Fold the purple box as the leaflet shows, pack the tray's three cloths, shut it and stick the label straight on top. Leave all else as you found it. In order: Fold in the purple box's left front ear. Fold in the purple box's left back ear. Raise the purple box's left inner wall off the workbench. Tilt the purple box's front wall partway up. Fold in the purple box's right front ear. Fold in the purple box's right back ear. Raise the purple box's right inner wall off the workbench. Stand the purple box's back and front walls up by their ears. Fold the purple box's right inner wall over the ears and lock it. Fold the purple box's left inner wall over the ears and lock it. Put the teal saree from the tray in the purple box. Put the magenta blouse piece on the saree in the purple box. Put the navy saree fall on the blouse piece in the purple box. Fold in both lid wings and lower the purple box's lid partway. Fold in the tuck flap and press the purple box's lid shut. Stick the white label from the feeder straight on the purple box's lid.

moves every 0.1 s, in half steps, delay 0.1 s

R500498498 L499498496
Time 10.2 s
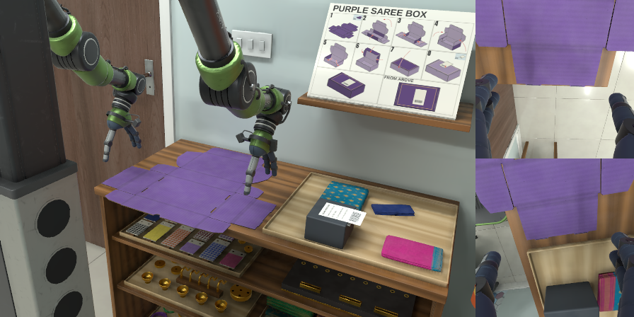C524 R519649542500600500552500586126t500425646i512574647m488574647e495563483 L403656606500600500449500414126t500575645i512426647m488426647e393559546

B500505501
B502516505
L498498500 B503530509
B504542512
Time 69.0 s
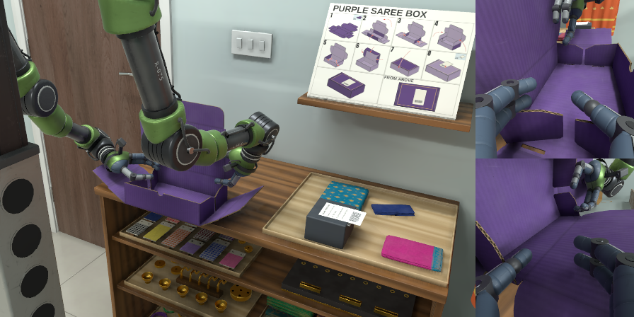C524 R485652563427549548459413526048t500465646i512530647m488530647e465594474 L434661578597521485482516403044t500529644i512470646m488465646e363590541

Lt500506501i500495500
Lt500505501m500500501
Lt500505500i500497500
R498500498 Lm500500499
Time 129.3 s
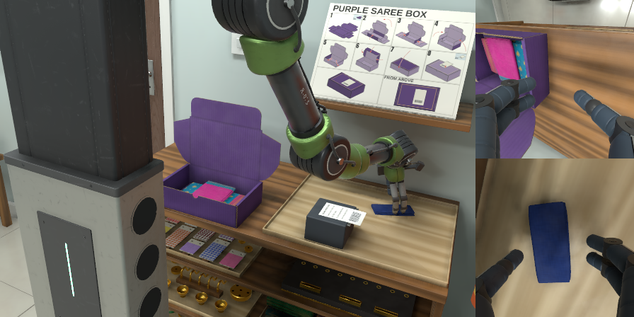C524 R623667550523597510497511401074t500453645i512545647m488545647e545597472 L424646578552585492427549548045t500532646i512470647m488469647e409611491

hold
R501510506498498502500
R503528515493498505500
R504540519486498507500
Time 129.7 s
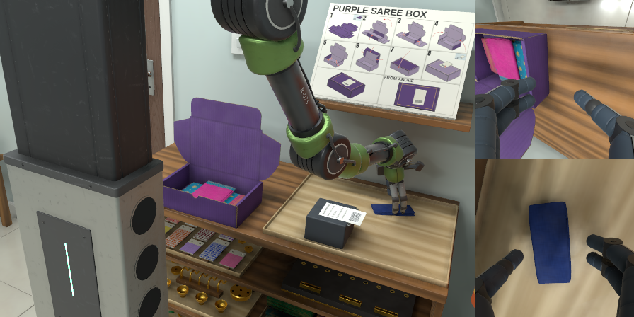C524 R623669551522597509498509400074t500453645i512545647m488545647e547595474 L423646578552585492427549548045t500532646i512470647m488469647e409611491

R502544517482498508500
R502532511484500509500
R500518502
R498508498495500503500
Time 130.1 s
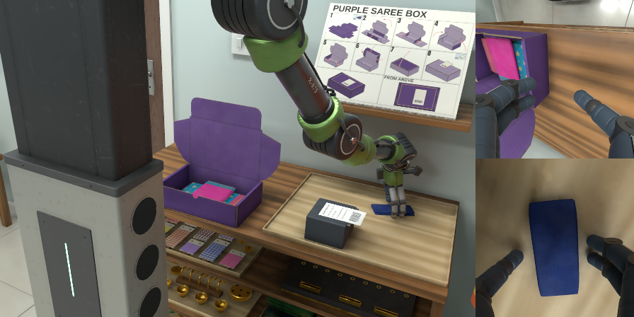C524 R624674553518598501498501400075t500453645i512545647m488547646e553588480 L423646579552585492427549548045t500532646i512470647m488469647e409611491

R497506495
Rt500509500i500492500m500491501
Rt500512500i500488500m500487501
Rt500512500i500488500
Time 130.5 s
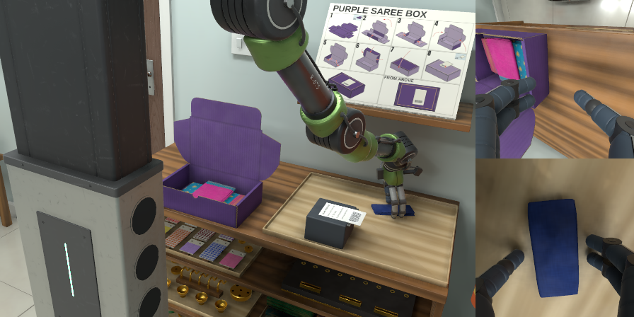C524 R624675553517598499498499400070t500457645i512542647m488545646e555586483 L423646578552585492427549548045t500532646i512470647m488469647e409611491

Rt500512500i500488500m500488500
Rt500505500i500495500m500488500
Rt500499500i500499500m500488500
Rt500499500m500488501
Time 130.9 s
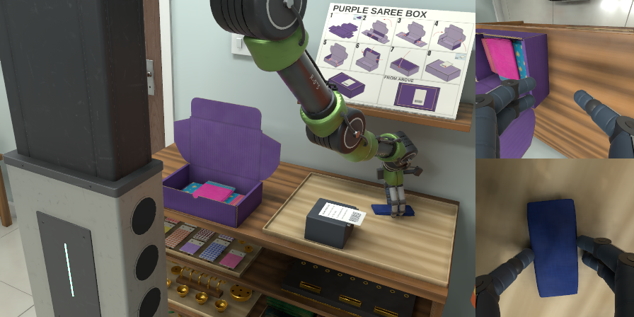C524 R624674553517598498498499400053t500466646i512534647m488539646e555586483 L423646578552585492427549548045t500532646i512470647m488469647e409611491

Rt500505499i500496499m500497500
Rt500508499i500494499m500496500
hold
Rm500495500
Rt500505499
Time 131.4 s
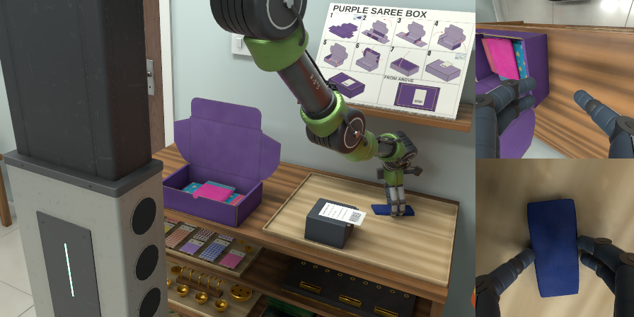C524 R624674553517598498498499400051t500468645i512534647m488538646e555586483 L423646578552585492427549548045t500532646i512470647m488469647e409611491

Ri500493499
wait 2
R495494495507500497500
R494480492512500494500
R491460484518500492500
R481442475520498492500
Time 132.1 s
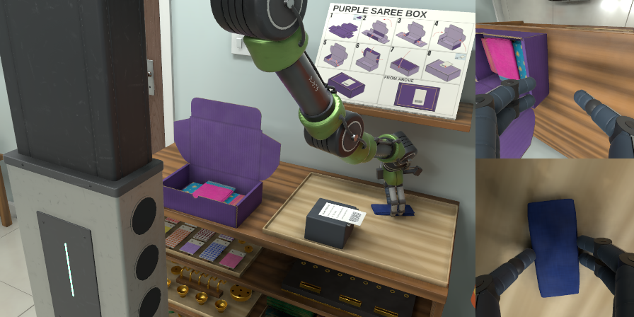C524 R624674553518598501498501400049t500468645i512534647m488536647e553588481 L424646579552585492427549548045t500532646i512470647m488469647e409611491

R446442475516488502500t500507499i500495499m500494499
R406448480508474512500t500508499m500493499
R379456493500466518500t500509498i500495499m500492498
R366458502497464522500t500510498i500493499m500491499
